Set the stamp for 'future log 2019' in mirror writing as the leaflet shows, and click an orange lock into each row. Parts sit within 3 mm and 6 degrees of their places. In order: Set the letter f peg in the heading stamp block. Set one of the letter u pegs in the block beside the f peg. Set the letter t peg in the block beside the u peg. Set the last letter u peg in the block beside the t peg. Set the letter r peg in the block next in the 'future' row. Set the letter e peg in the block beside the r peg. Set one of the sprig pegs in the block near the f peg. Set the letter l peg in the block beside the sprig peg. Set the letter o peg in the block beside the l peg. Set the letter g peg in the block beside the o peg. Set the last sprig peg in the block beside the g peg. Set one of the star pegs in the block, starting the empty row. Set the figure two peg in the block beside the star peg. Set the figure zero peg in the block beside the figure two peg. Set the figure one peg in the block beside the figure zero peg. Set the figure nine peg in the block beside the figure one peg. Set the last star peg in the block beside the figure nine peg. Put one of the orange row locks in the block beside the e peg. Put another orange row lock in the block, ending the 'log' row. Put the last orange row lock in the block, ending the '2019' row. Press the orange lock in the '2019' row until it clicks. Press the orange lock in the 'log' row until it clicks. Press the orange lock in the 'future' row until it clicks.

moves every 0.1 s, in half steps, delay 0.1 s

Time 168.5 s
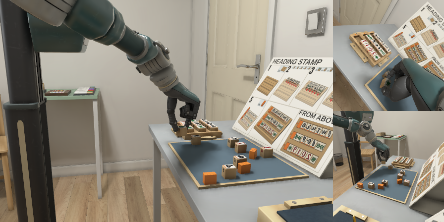C511 R513546436500600502586499552010t515528624i515563625m507544566r490541558l479540553e457473351

R500480561503512495500
R500486586504516491500
R499490602504520489500m499501499r500501499l500501499e553608563
R501492610504522489500e559616584
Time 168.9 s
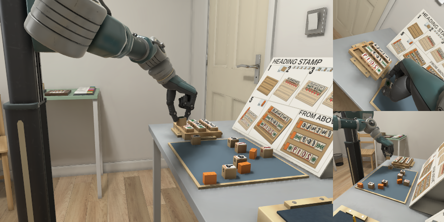C511 R514543452506600505591493541010t515528624i515563625m507544564r490541557l478541551e465490360

R501494610504522489500
R500500604502520491500
R498506594502518491500
R498512576502516491500
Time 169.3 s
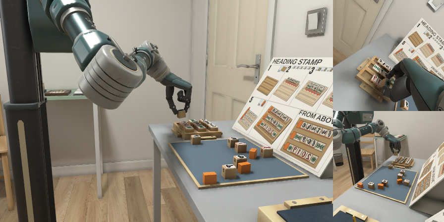C511 R514543474513599506595486527011t515528624i515563625m506545563r490542556l478542551e475513383

R497516560500512492500
R498514541501508496500e507524546
R497510525502504498500
R498506511500502498500
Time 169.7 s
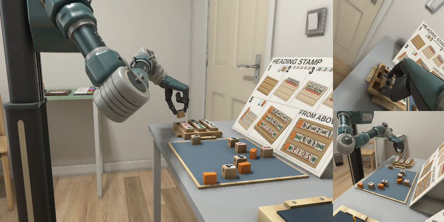C511 R515546484517598506596482520011t515528624i515563625m506545563r490542556l478542551e476520394

hold
hold
hold
R501510504500502500500
R501520504
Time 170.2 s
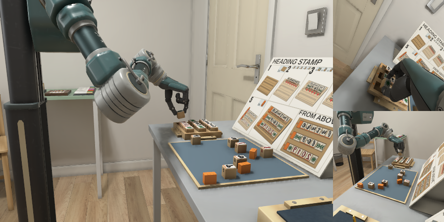C511 R515546484517598506596482520011t515528624i515563625m506545563r490542556l478542551e476520395

R499522504500502502500
R498518502
R498514502
R498512500
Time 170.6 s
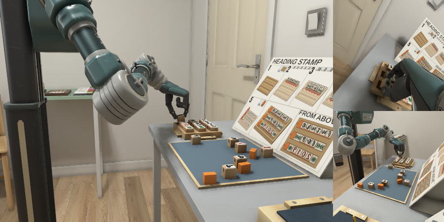C511 R515551485516599506597483518011t515528624i515563625m506545563r490542556l478542551e475521395

R496506499
R494504499
R498504498498500509500
R504508499496500519500
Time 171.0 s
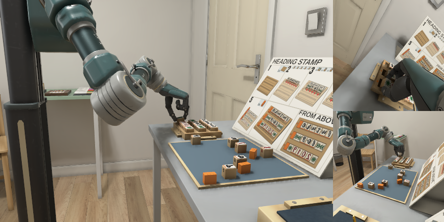C511 R515552484514599505597485518011t515529624i515564625m506545563r490542556l478542551e474522395

R508508498494500524500
R507508497496500519500
R504506497498500513500
R502504498
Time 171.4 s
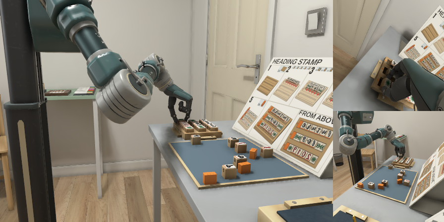C511 R516554483501600503598499519011t515528624i515564625m506545563r490542556l478542551e477521396

R500502498
hold
hold
hold
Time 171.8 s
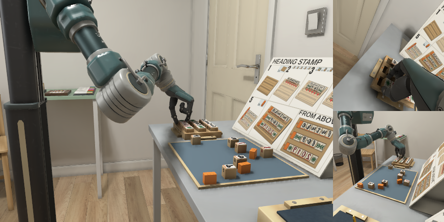C511 R516555483500600503598500519011t515528624i515564625m506545563r490542556l478542551e477520396

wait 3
R498502500
hold
hold
R496502501t501510497i502490497
R494502501t500499500i500499500
Ri500501500
Rt500499500i500501500
R496498501t500498500i500502500e507494497
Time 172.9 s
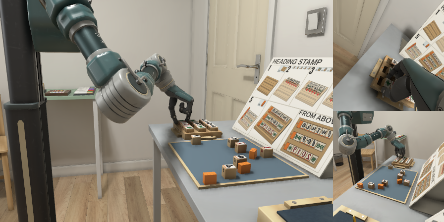C511 R516555483500600503598500518013t515527624i515565625m506545563r490542556l478542551e476520396

R496494501t500497500i500503500
R496490501t500498500
R498484502
R498476502i500501500m500499504r500499502l501498502
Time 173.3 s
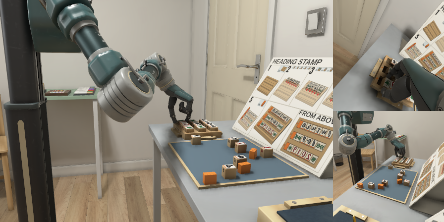C511 R515553483499600503598500519017t515524624i515568625m506545563r490542556l478542551e478520395

R498470500m500499506l501498503
R498470492m500499507r500499506l500498505
R500474482m500500504r500499504
R501480463m500501504
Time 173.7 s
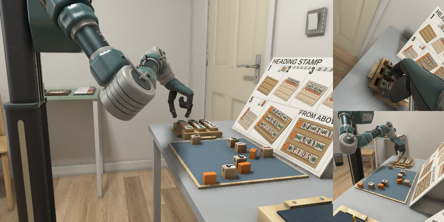C511 R516548481499600503598500519017t515524624i515569625m506543570r490541561l478539555e479518394

R503486442498502500500m500500502r500500502l501500502
R505492420498504500500m500500502r500500502
R506496403500506500500m500500502e463444405
R506500395500506500500r500500502l500500502
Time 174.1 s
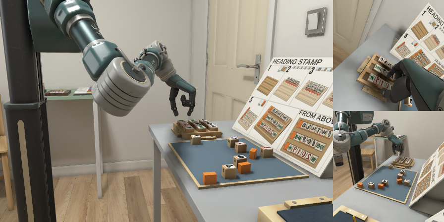C511 R517545467499600502599500517017t515524624i515569625m506543572r490540563l479539557e474510379

R506500395500506500500r500500502
R506500397500504500500m500500501l500500502
R506498397500504500500
R506498395500506500500
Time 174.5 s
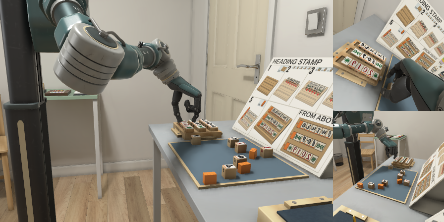C511 R519545441500600502599500513017t515524624i515569625m506543574r490540565l479539559e462492360

R506500395r500500501
R506500395500504498500
R508498395500506498500
R506498395500506500500
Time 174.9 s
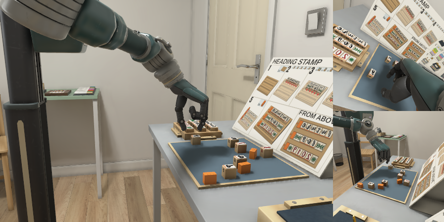C511 R520545421500600502600499510017t515524624i515569625m506543574r490540566l479539560e453468350

R506498395500506500500
R506500395498506500500
R506500397498504500500
R506504403500504500500
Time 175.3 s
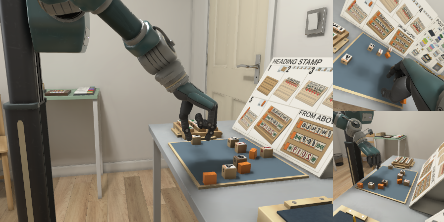C511 R522545398500600502600500506017t515524624i515569625m506543574r490540566l479539560e448448349

R505508411500504500500
R504512426500504500500
R501514443
R501512463498502498500
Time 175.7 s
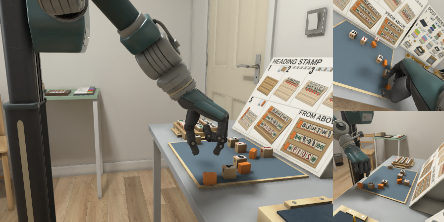C511 R524548380500600502600500503017t515524624i515569625m506543574r490540566l479539560e447442349

R500508480
R498504492
R498500498
hold
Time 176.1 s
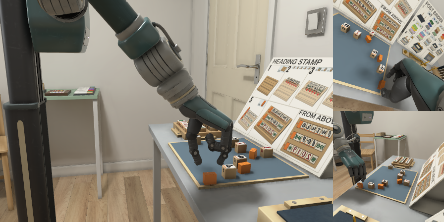C511 R524549376500600502600500502017t515524624i515569625m506543574r490540566l479539560e447443349

hold
R498508502502488500500t500498500i500501500
R499518504502476500500
R498526502500482500500t500499500i500501500
R498526502
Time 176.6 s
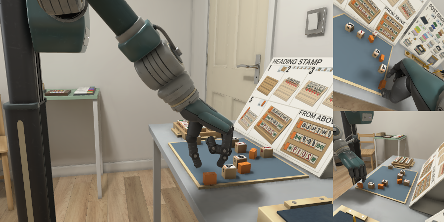C511 R524553376500600502599499513019t515523624i515570626m506543574r490540566l479539560e448445349

R496520503
R498514502500500500500
hold
hold
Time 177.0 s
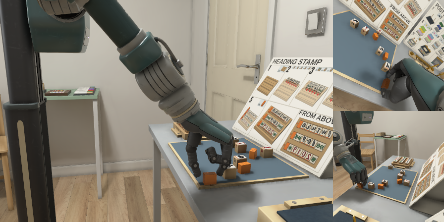C511 R524556376500600502599500514019t515523624i515571626m506543574r490540566l479539560e449448349

hold
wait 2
R496498503
hold
hold
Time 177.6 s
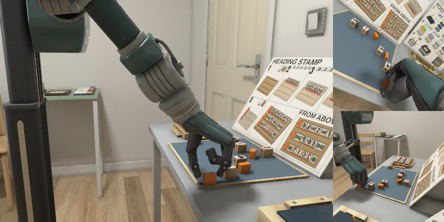C511 R524556376500600502599500514019t515523624i515571626m506543574r490540566l479539560e449448349

R498498500
hold
Rt500502500i499497500
Rt500505500i500495500
Ri500494500
Rt500504500i500494500
Rt500504500i500494500
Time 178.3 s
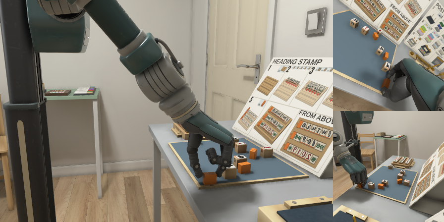C511 R524556376500600502599500514013t515527624i515566626m506543574r490540566l479539560e449448349

Ri501495498r500500499
Rt501512497i502487496m500500498r500500497l500500498
Rt502520494i503481493m500500497l501500497
R496498503t502522493i503481493m500500497r500500497
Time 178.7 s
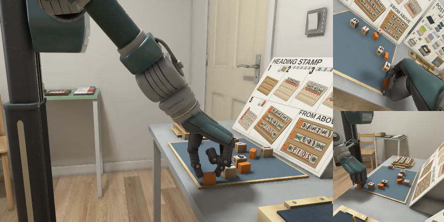C511 R524556376500600502599500514011t515527624i515564625m506543573r490540564l479539559e449448349

R496490503t502522493i503479493m500500497r500500497l501501497
R498480502m500500497
R498468500m500500497r500500497l500500498
R498460502m500500497r499500497l500500498
